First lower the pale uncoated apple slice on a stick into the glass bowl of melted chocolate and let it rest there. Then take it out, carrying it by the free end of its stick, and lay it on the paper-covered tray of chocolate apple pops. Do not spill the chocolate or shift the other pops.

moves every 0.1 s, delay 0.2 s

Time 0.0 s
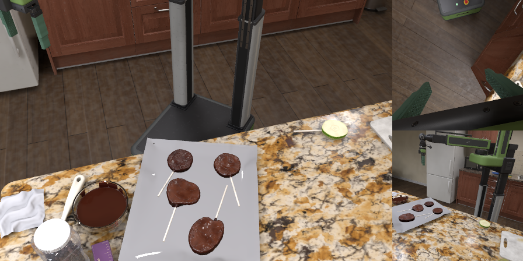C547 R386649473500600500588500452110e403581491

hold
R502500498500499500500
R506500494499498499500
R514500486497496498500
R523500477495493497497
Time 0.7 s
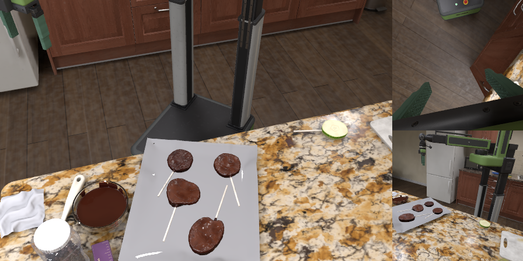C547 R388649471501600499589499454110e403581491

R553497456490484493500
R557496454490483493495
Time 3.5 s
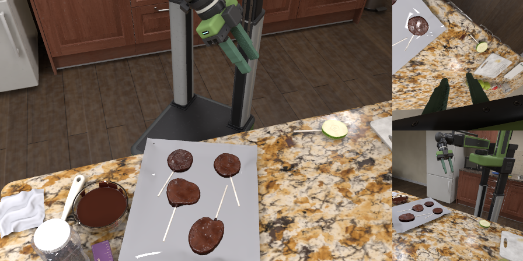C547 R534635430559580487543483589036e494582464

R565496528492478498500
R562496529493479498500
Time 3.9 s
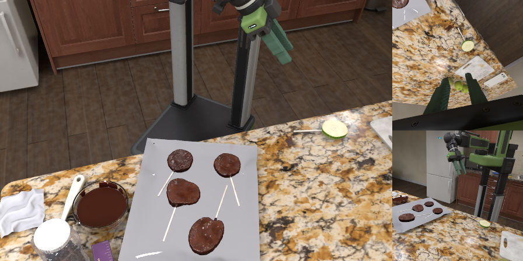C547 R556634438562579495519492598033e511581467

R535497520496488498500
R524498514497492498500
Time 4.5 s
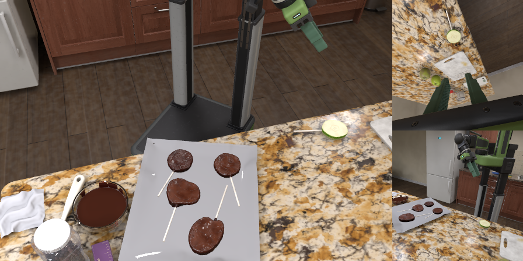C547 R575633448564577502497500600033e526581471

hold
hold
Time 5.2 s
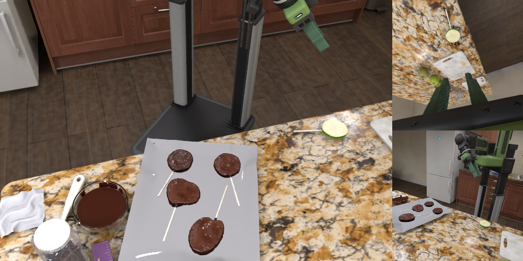C547 R576634449564577503495500600033e526582471

R500528500e501526500
R500533500e502529500
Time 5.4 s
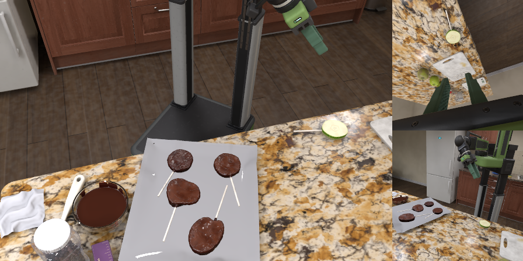C547 R576637449564577503495500600033e526584471

R500537500e504530500
R500536500e503530500
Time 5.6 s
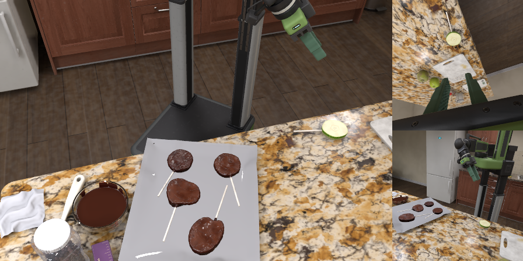C547 R576641449564577503495500600033e526589471

R500536500e503530500
R500534500e501530500
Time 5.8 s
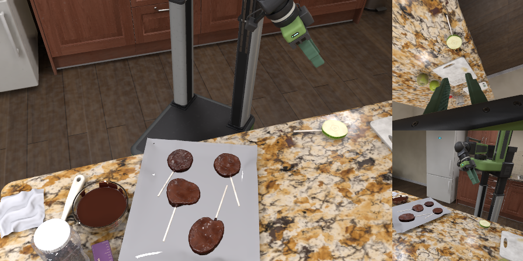C547 R576647449563577503495500600033e526594471

R500533500e500530500
R500534500e501530500
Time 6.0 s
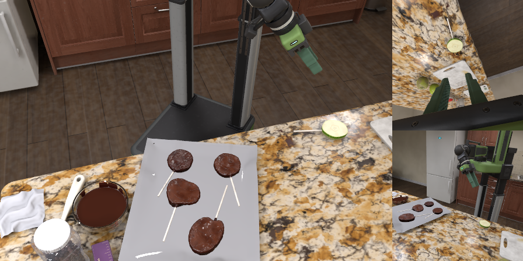C547 R576652449563578503495500600033e527599471

R499534500e501530500
R499534500e501530500
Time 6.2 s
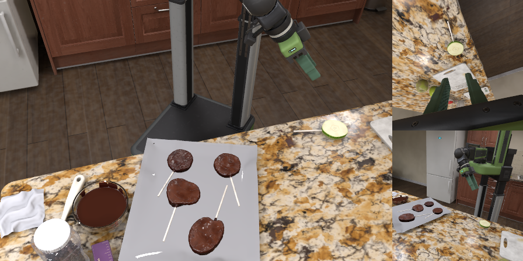C547 R576657449563578503495500600033e527604471

R500534500e501530500
R500534499e501530500
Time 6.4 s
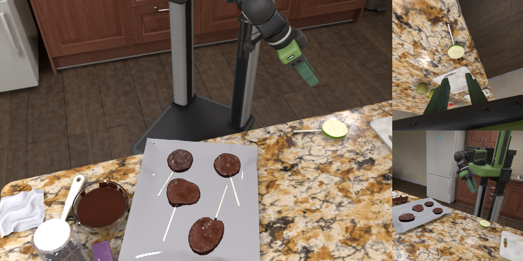C547 R576662449563578503495500600033e527609471

R500534499e501530500
R500534500e501530500
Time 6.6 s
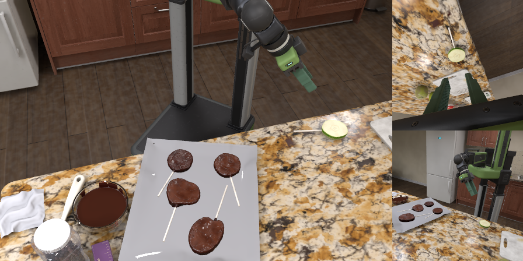C547 R576667449563578503495500600033e527614471

R500534500e500530500
R500534500e500530500
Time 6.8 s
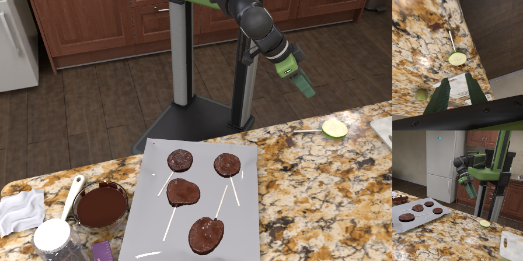C547 R576672449563578503495500600033e527619471

R500533500e500530500
R500534500e500530500
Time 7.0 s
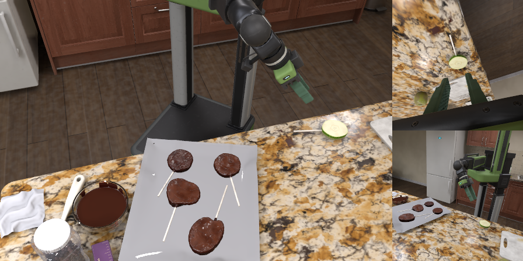C547 R576677449563578503495500600033e527624471

R499533500e500530500
R499533500e500530500
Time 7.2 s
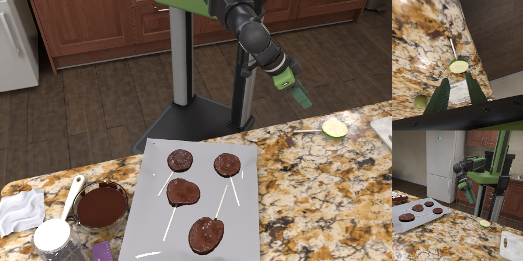C547 R576682449563578503495500600033e527629471

R500533500e500530500
R500534500e501530500
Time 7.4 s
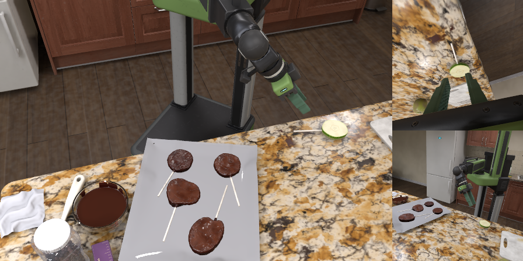C547 R576687449563578503495500600033e527634471

R500534500e501530500
R500534500e501530500
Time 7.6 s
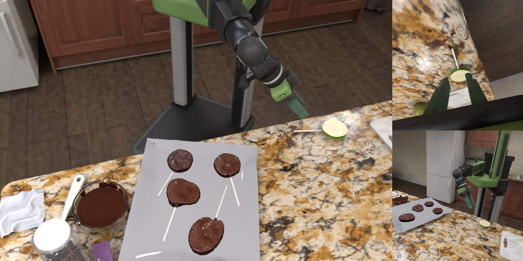C547 R576692449563578503495500600033e527639471

R500532500e499530500
R500528500e497530500
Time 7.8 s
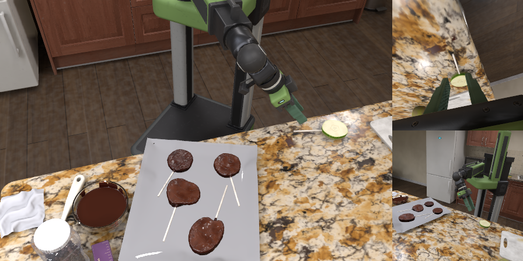C547 R576697449563578503495500600033e527644471

R500523500e497526500
R499517500e498519500
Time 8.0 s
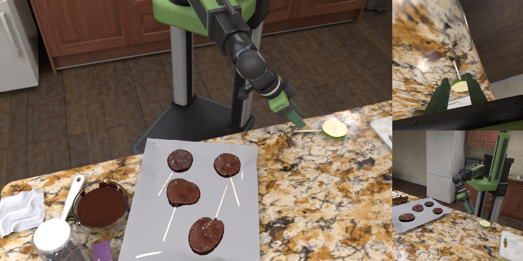C547 R576702449563578503495500600033e527649471

R500510500
hold
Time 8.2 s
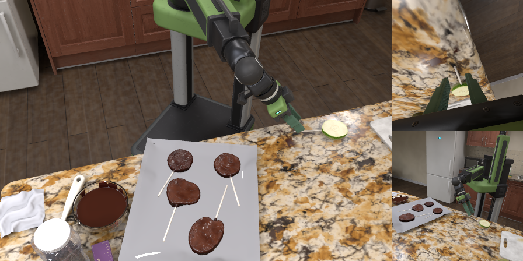C547 R576706449564577503495500600033e526653471

R500501499
hold
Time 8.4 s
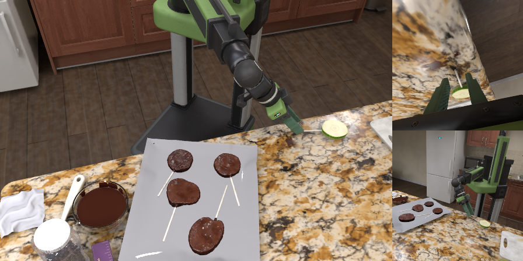C547 R576707449564577503495500600033e526656471

hold
hold
R501502500500500501497
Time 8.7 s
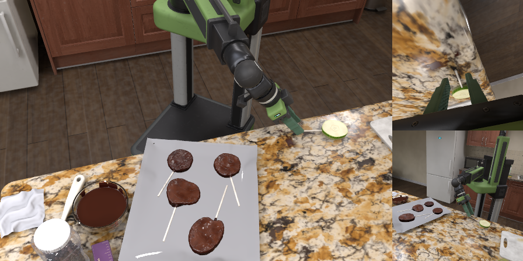C547 R576707449564577503495500600033e526656471

R502504500500500502493
R504507500500499504500
R505509500500499506495
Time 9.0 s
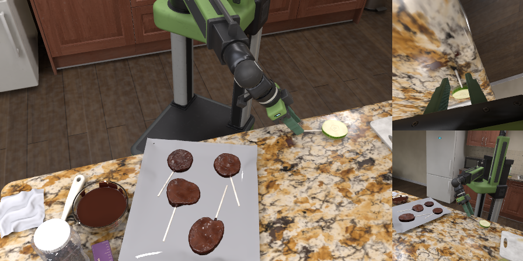C547 R576707449564577503495500600030e526656471

R506510500500499507500
R506510500499499508500
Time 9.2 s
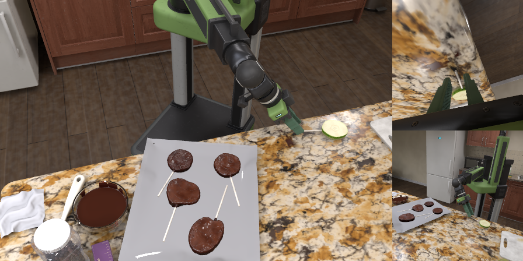C547 R577708449562578503495500600026e527656471

R505508500
R504506500500499505500
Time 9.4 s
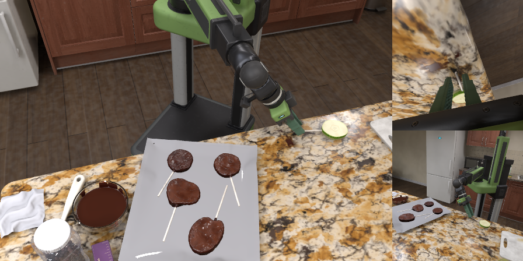C547 R578710449560580503494500600021e530656470

hold
hold
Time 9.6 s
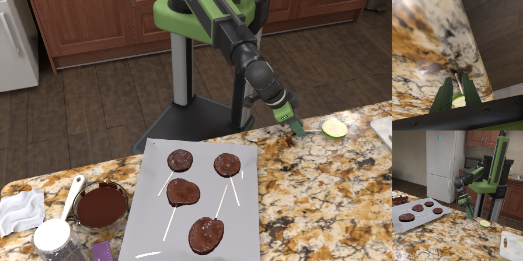C547 R579711449556583503494500600021e533656470

hold
R500500500500500500479
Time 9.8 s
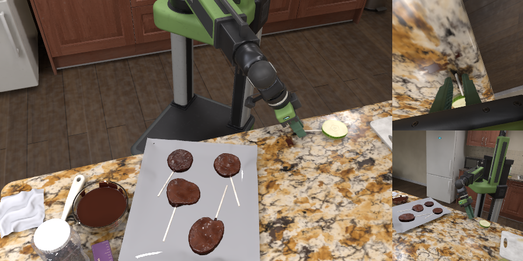C547 R579712449555584504493500600021e534656470

hold
hold
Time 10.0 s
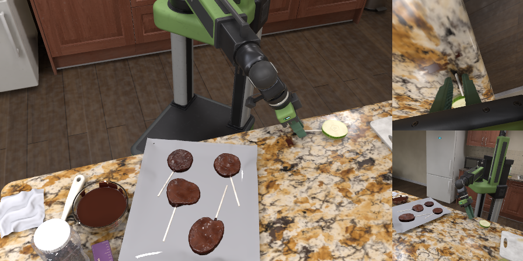C547 R579712449554584504493500600021e534656470

hold
hold
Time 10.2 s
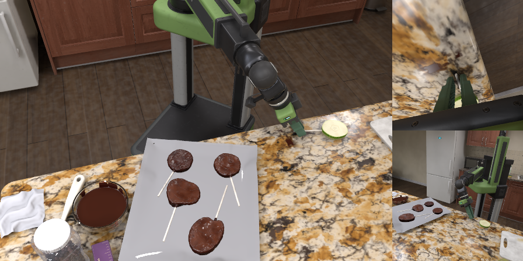C547 R579712449554584504493500600006e534656470

hold
R500498500
R500491500e500492502
R500482500e499483502
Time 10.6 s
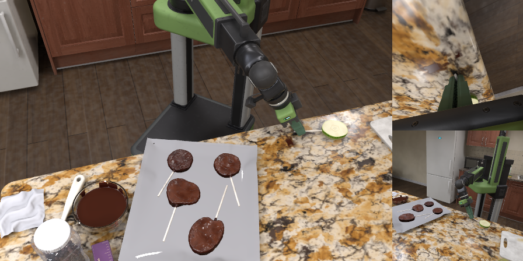C547 R579712449554584504493500600004e534656470

R500472500e498475501
R499465500e496471501
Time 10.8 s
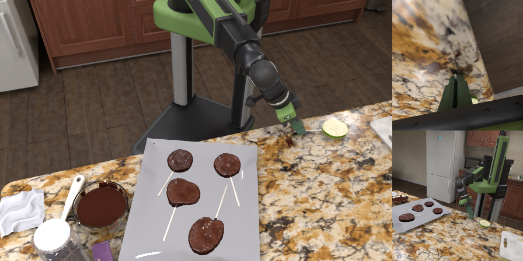C547 R579711449554584504493500600004e534655470

R499463500e495470501
R500464500e496470501
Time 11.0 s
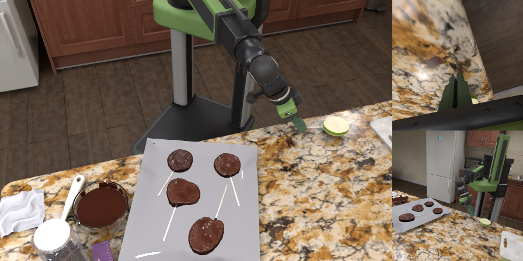C547 R579707449554584504493500600004e534652470

R500467500e499470501
R500473500e503471501
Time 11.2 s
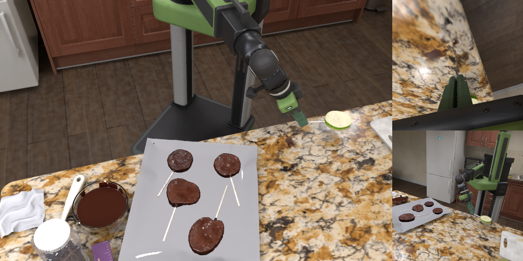C547 R579701449556583504493500600004e534647470

R500482500
hold
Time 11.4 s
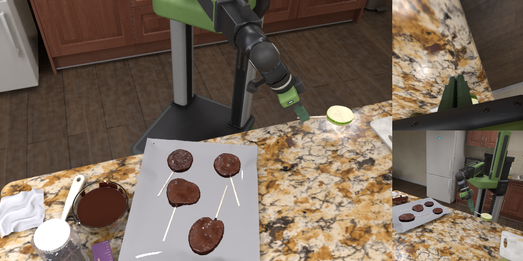C547 R579696449555583504493500600004e533642470

hold
hold
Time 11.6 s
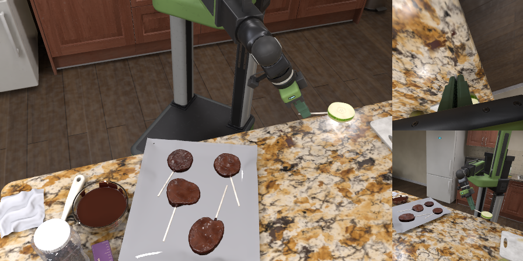C547 R579693449554584504493500600004e534637470

R498499497500502499500
R496499493500504499500
R491499486500508500500
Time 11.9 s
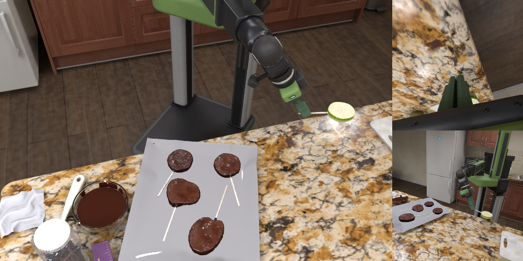C547 R579693449554584504493500600004e534637470

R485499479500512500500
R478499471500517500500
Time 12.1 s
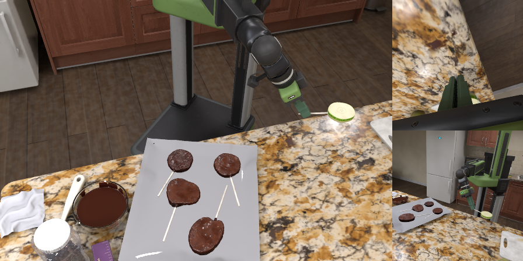C547 R579693448555584503495500600004e534637470

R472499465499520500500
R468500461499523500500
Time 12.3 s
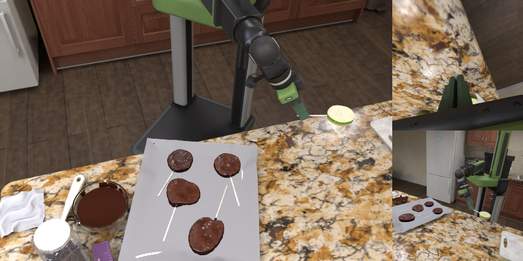C547 R577693445555584500501500600004e532637469

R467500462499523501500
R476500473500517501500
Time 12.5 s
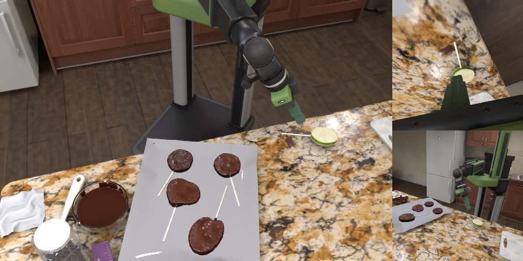C547 R573693440555584494511500599000e529637468

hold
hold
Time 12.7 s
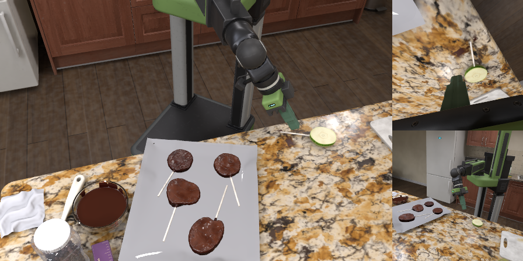C547 R567693434553584487524500597000e525637466

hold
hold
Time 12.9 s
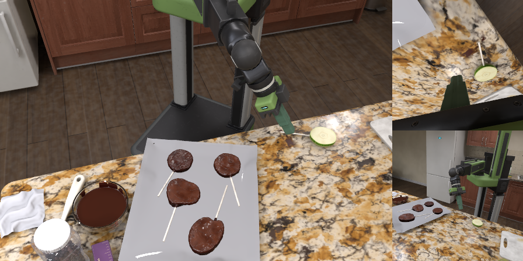C547 R564693430552584483531500595000e523637466

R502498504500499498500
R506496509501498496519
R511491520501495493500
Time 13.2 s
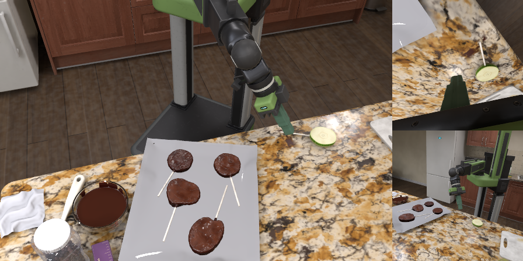C547 R564693430551584483532500595000e523637466

R514488531500493491531
R510487538499491491500
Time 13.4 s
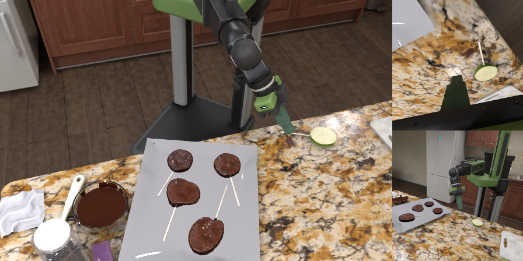C547 R565693431553583483531499595003e523637466

R505489539497491493500
R500493532497492496500
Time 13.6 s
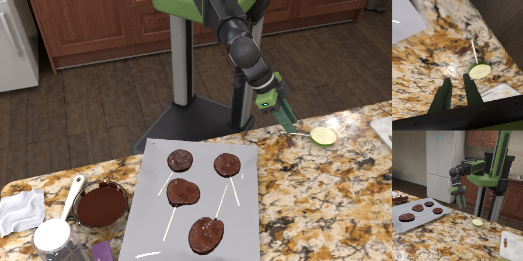C547 R567691435557581485528498596032e522637469

R498496523497494498500
hold
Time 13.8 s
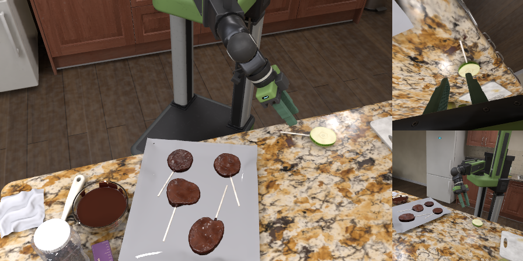C547 R568689442561578487523498597034e521637474

R499499505
hold
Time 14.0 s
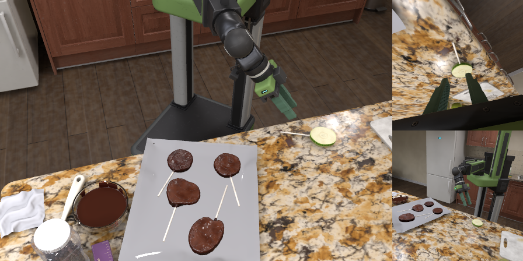C547 R568688446563577488519499598034e520637478

hold
R500500500
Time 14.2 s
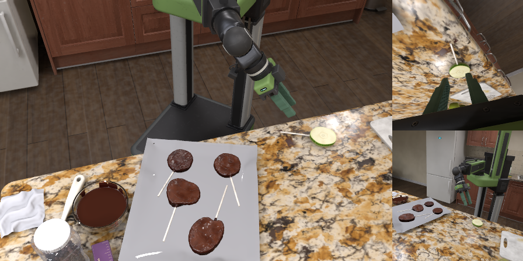C547 R567688447563577488518500598034e519637479

R500505500e500505500
R500513500e500513500
R500523500e501521500
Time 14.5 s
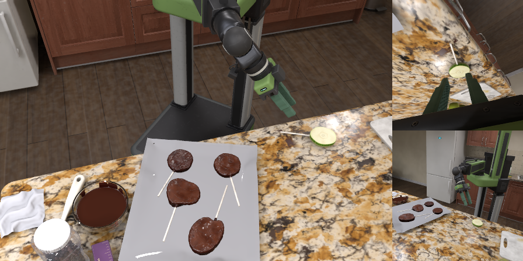C547 R568688447563577489518500598034e519637479

R500531500e502527500
R500536500e503530499
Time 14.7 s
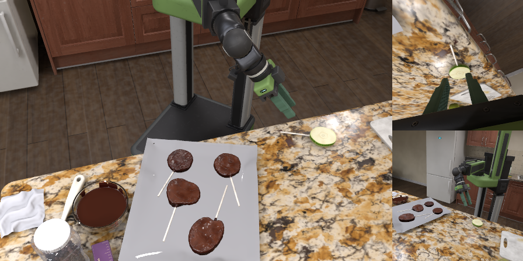C547 R568690447563577489518500598034e519638479

R500536500e503530499
R500534500e501530500
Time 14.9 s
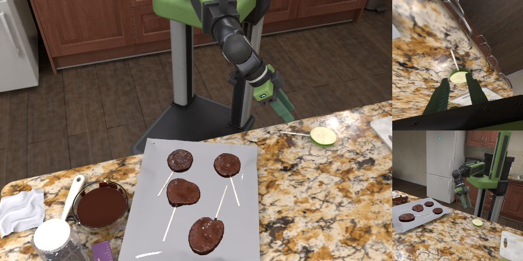C547 R568695447563577489518500598034e519642479

R500528500e498530501
R500519500e497523501
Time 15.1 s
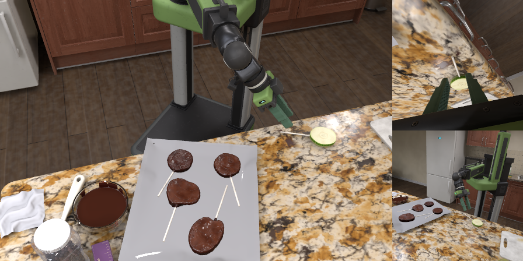C547 R568701447562578489518500598034e520647479

hold
hold
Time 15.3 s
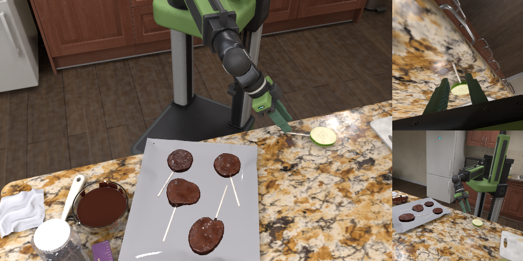C547 R568705447563577489518500598034e520652479

hold
R500502500500500501497
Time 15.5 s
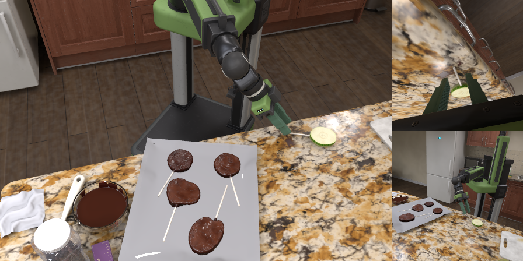C547 R568707447563577489518500598034e519655479

R501504499501500502492
R502508499501499505500
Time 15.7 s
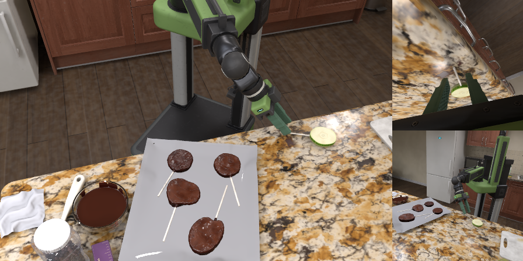C547 R568707447563577489518500598033e519655479

R502511498501499507495
R503512498501498508500
